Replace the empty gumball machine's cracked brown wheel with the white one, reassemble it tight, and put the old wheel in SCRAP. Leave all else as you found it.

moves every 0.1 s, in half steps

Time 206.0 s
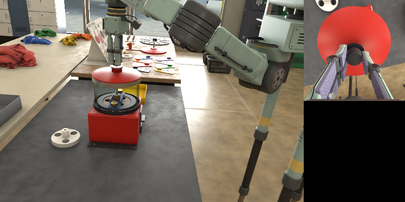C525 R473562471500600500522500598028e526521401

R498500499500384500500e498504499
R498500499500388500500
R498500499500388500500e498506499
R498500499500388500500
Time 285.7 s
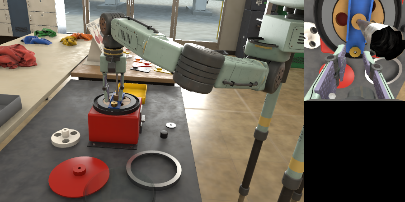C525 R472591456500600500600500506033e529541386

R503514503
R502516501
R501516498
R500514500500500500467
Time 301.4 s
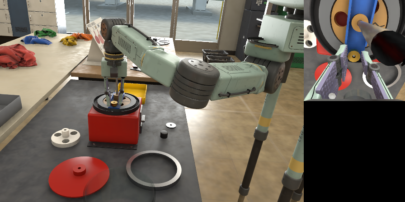C525 R473595456500600500600500509024e527550385

R500500500500458500500
R500500500502412501500e502486501
R500500500500390500500
R500500500500388500490e504480500
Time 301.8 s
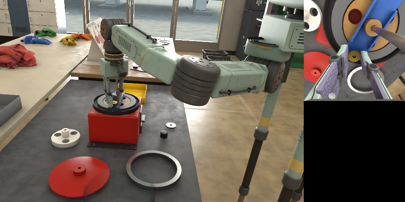C525 R473595456500600500584500555023e528548385

R500500500500388500500
R500500500500388500500e504478501
R500500500500386500500
R500500500500386500500e506476500
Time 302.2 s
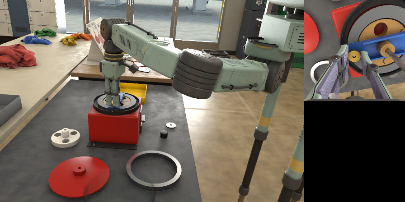C525 R473595456500600500518500598023e528544385

R500500500500386500500
R500500500500388500500e506476502
R500500500500386500500
R500500500500392500500e505474504
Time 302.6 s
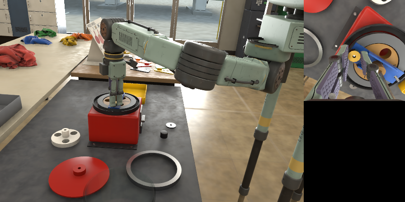C525 R473595456500600500441500581023e529539386

R500500500500432500500
R502500501500480500510
R502498501500542500506
R500498500500588500500e497518497
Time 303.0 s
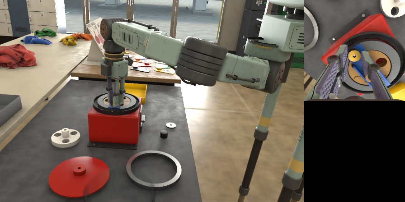C525 R473595456500600500427500569029e530538386

R500498500500610500500
R500498500500614500500e494524498
R500500500500612500500
R500500500500614500500e496518499
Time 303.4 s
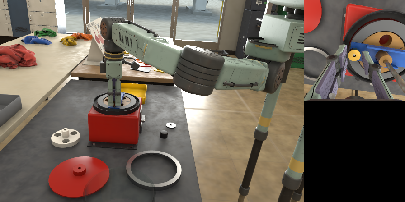C525 R473595456500600500488500599029e529543385

R500500500500614500500
R500500500500614500500e496516500
R500502500500612500500
R500502500500612500500e495516502
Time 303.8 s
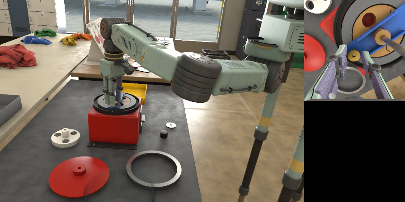C525 R473595456500600500571500570029e528547385

R500502500500616500500
R500502500499608502486e498514499
R500502500499568502500
R500500500500520500500
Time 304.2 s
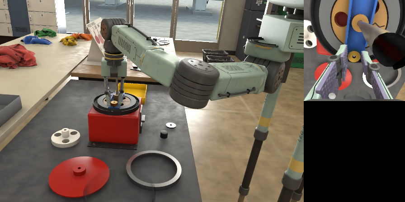C525 R473595456499600500600501508024e527550385

R500500500500458500500
R500500500500412500500e502486501
R500500500500390500500
R500500500500388500500e504480500
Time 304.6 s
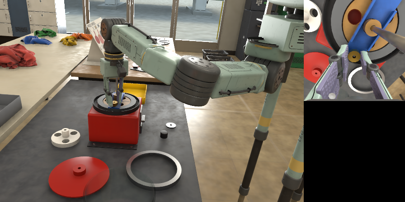C525 R473595456499600500584500554023e528548385

R500500500501384498500
R500500500501386498490e504478501
R500500500500388500500
R502500501500386500500e507478498
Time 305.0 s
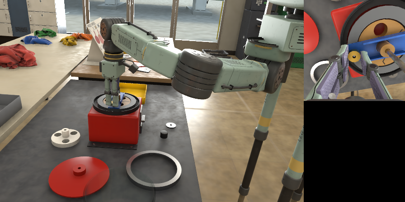C525 R472595456500600500518500598023e528544386

R502500501500386500500
R502500501500388500500e506476500
R502500501500388500500
R502500501500394500500e506478502
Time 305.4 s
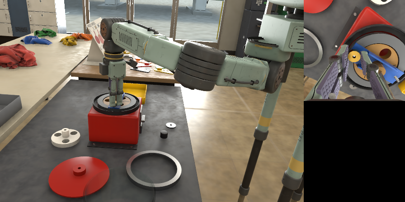C525 R472595456500600500449500586022e529539386

R502500501502432501500
R502500501502484501510
R502498501500542500506e498508499
R502498501500586500500
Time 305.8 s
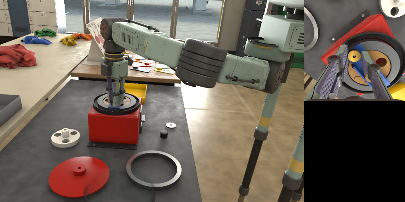C525 R473595456500600500427500569029e530538386

R500498500500610500500e494520500
R498500499500616500500
R500500500500614500500e494522500
R499500502500612500500
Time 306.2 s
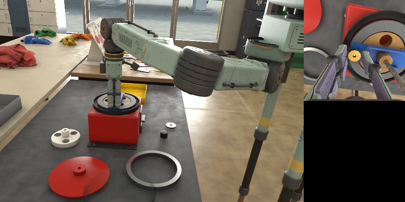C525 R473595456500600500498500600029e529543385

R500500500500614500500e496516500
R500500500500614500500
R500500500500614500500e495516502
R500500500500616500500
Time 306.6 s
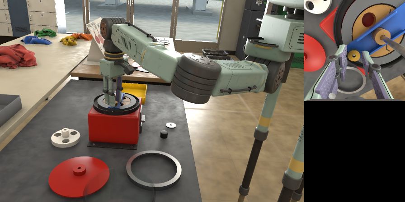C525 R473595456500600500564500576029e528547385

R500502500500612500500e498512499
R500502500500606500500
R500502500499568502500
hold
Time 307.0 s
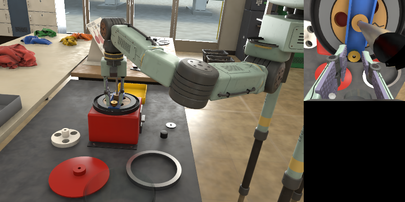C525 R473595456500600500599500511029e527550385

hold
hold
R500500500500500500487
R500500500500492500500
R500500500500452500500
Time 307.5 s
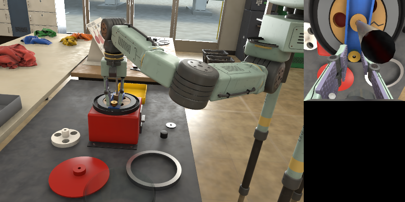C525 R473595456500600500600500508024e527550385

R500500500500412500500e502486501
R500500500501392498500
R500500500501388498500e504478500
R500500500500388500490
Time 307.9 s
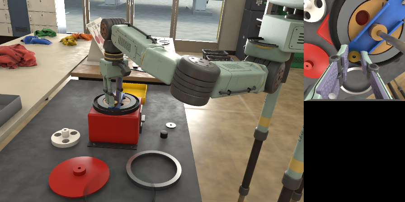C525 R473595456500600500571500571023e528547385

R500500500500388500500e504478501
R500500500500384500500
R500500500500384500500e503478503
R500500500500384500500
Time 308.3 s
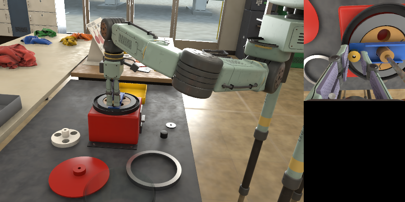C525 R473595456500600500497500600023e529543386

R502500501500386500500e506476500
R502500501500386500500
R502500501501394498500e505474504
R502500501501434498500
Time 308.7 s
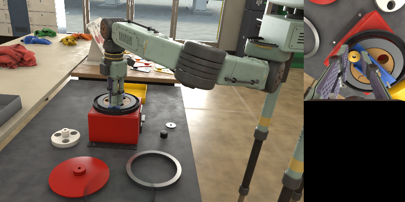C525 R472595456500600500432500574023e530538386

R502500501500484500510
R502498501500542500506
R502498501500588500500e497520497
R500500500500610500500
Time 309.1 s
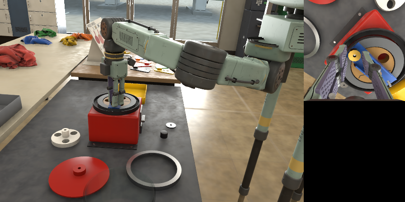C525 R473595456500600500441500581029e529539386

R500500500500614500500e494522500
R500500500500614500500
R498498499500612500500e496518499
R500500500500614500500
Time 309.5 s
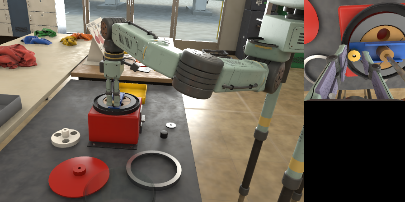C525 R473595456500600500518500598029e529544385

R500500500500614500500e496516500
R500502500500614500500
R500500500498612499500e495514502
R500502500500612500500
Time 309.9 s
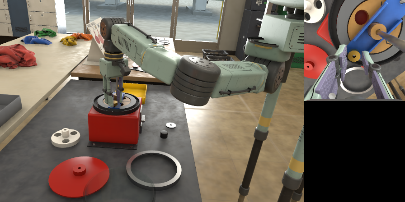C525 R473595456500600500579500561029e527548385

R500502500499604502487e498514499
R500502500499568502500
R500500500500518500500
R500500500500458500500
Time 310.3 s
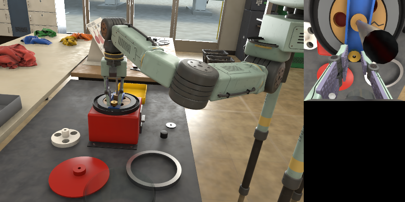C525 R473595456499600500600501507024e527550385

R500500500500412500500e502486501
R500500500500390500500
R500500500500386500490e504480500
R500500500500384500500
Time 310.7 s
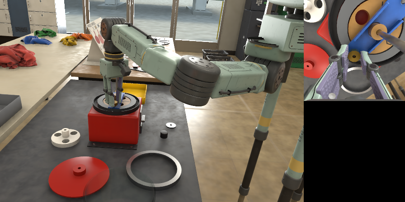C525 R473595456500600500578500562023e528547385

R500500500500384500500e504478501
R500500500500386500500
R500500500500386500500e506474500
R500500500500388500500
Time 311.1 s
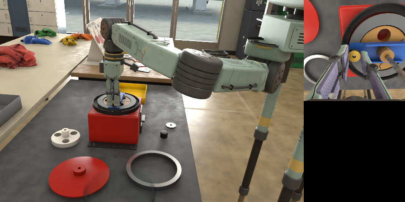C525 R473595456500600500498500600022e528543386

R500500500500386500500
R500500500502386501500e506478500
R500500500502394501500
R500500500500434500500
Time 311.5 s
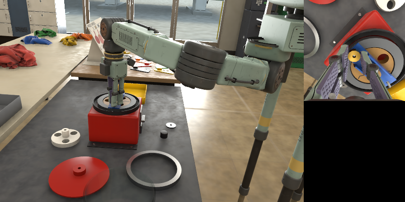C525 R473595456500600500427500568022e529539386

R500500500500482500510
R500498500500542500506e501504498
R500498500500586500500
R500498500500610500500e498522495
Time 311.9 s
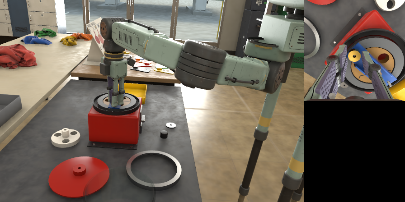C525 R473595456500600500442500581029e529540386

R500500500500612500500
R500502500500616500500e497522497
R500500500500614500500
R502500501500612500500e496518500
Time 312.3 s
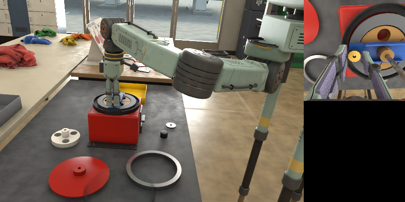C525 R473595456500600500508500600029e528544385

R500500500500614500500
R500500500500614500500e496516500
R500500500500614500500
R500502500500612500500e494512504
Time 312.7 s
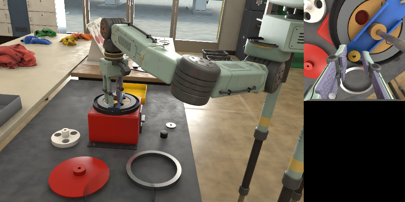C525 R473594456500600500584500554029e527548385

R500502500500606500487
R500500500499568502500
R500500500499518502500
R500500500500458500500
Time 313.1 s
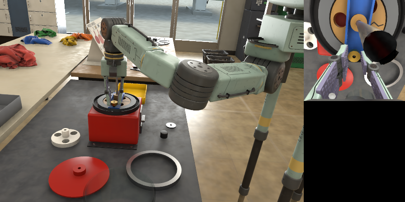C525 R473595456499600500600501509024e527551385

R500500500500414500500e502484501
R500500500500392500500
R500500500500386500500e504478500
R500500500501384498490
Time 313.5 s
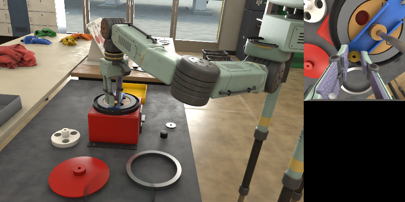C525 R473595456499600500571500571023e528547385

R500500500501386498500e504482500
R500500500500384500500
R502500501500384500500e506476500
R502500501501388498500
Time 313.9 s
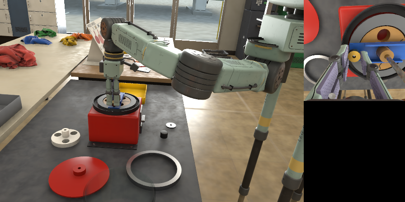C525 R472595456499600500498500600023e528544386

R502500501501386498500e506474500
R502500501500386500500
R502500501500392500500
R502500501500430500500e507486498
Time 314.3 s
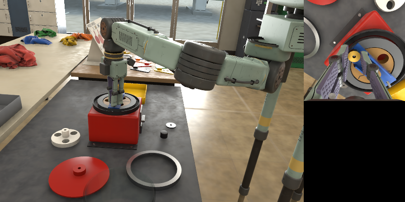C525 R472595456500600500433500575023e529539386

hold
R502500501500496500500
hold
hold
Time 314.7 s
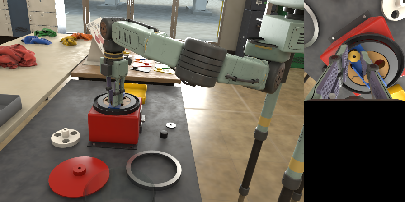C525 R472595456500600499419500558023e530538386

hold
R502500501502510501510
R502500501502548501506
R502500501500590500500e498520495
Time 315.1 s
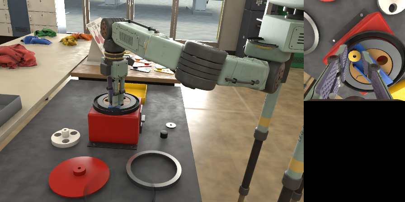C525 R473595456500600500434500575029e530539386

R500500500500610500500
R499500502500614500500e494520500
R499500502500612500500
R500500500500614500500e496516500
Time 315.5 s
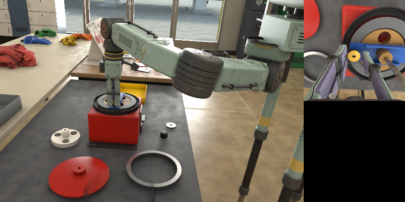C525 R473594456500600500509500600029e529544385

R500502500498614499500
R500500500500612500500
R500500500500614500500e496518500
R501500498500614500500
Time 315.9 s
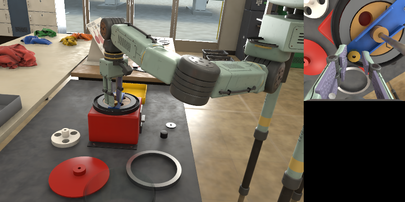C525 R473595456500600500578500562029e528548385

R500500500499614502500e497510501
R500500500500606500486
R500500500500568500500
R500500500500518500500
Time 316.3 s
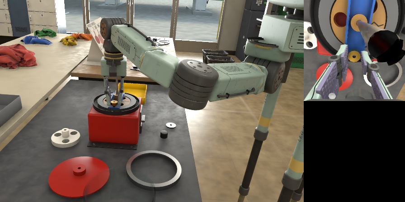C525 R473595456500600500600500507024e527551386

R500500500500458500500
R500500500500412500500e502486501
R500500500500392500500
R500500500500386500500e504478500
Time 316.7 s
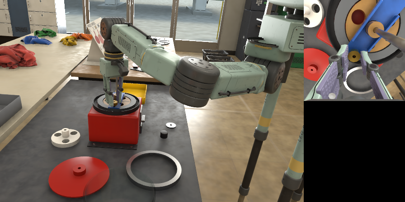C525 R473594456500600500578500562023e527549385

R500500500500384500500
R500500500500384500500e504480500
R500500500500386500500
R500500500500388500500e503476503
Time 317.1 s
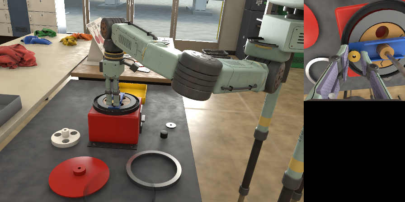C525 R473594456500600500508500600023e528545385

R500500500500388500500
R500500500500386500500e506474502
R500500500500386500500
R500500500500394500500e506476502
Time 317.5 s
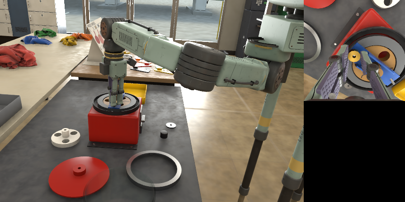C525 R473594456500600499433500574023e529540386

R502498501503432499500
R502494501
R502494501500496500500
hold
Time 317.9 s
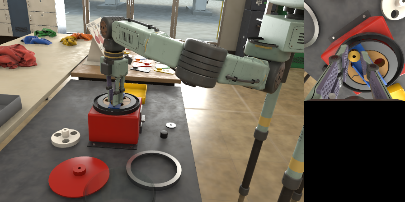C525 R473594456500600500419500558023e530538386

hold
hold
R500486500
R502472501
R506462500
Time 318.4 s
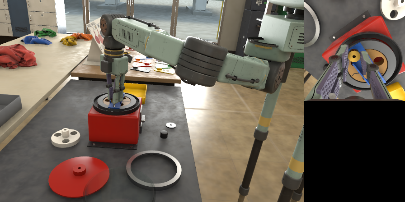C525 R473592456500600500419500559023e530537386

R516466498
R539476494500498500500e526482482
R562488490500496500500e537484471
R576508486500494500500e545494462
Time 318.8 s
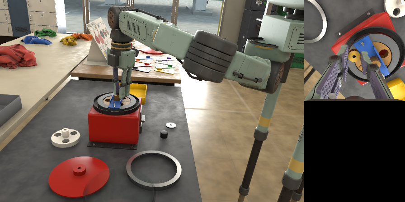C525 R478586455499600500419500558023e535533383

R583530485501492498500e546506458
R587552486501490498500e546516458
R591568486501486498500e546524458
R587578486501486498500e543530461
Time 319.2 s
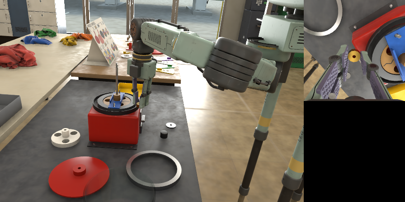C525 R498595452499600500414499552023e544536374

R585586486501486498500e541530466
R575588488501486498500e535532471
R568590490500488500500e528534477
R555588491500490500500e520536482
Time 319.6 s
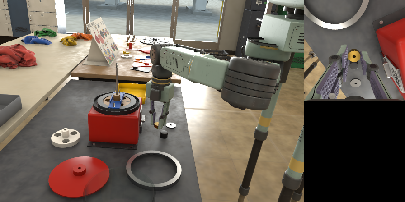C525 R513612449500600500410500544023e552543367

R539576494e511532487
R523564496501498498500e503530493
R510548497
R502536501
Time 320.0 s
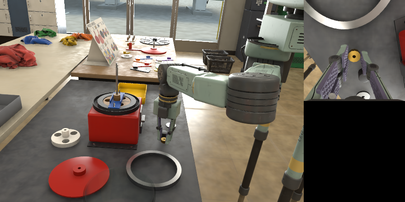C525 R520628448500600500409500541023e553549366

R500526500
R500518500
R500514500
hold
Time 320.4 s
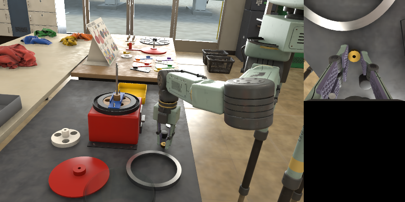C525 R520632448500600500409500541023e552552366

hold
R500502500500498500517
R500500500
hold
R500498500
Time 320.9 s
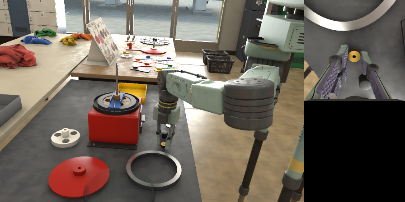C525 R520632448500600500408500540023e552552366

R500484500
R498466499500502500535
R491440501497514501500
R484420502497530501500e502452507
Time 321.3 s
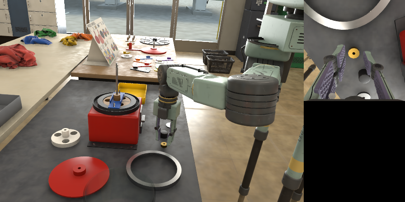C525 R520627448500600500409500541036e553548366

R476418506497552503500
R471428508494570504500
R469442507493578506500
R467450507495582507500e490488509
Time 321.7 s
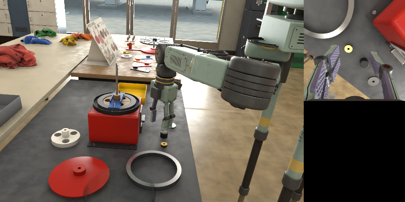C525 R514610450496600497438500578058e551541368

R467456507495580507500e492494505
R467456509497580507500e494498504
R467458509499580508500e497506501
R465460508499580508500e499510497
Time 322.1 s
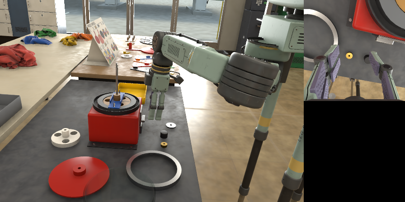C525 R507601451489599499490500599058e550541369

R463460507501582509500
R462462509501582509500
R462466511503578508500
R459468512503580508500e486526503
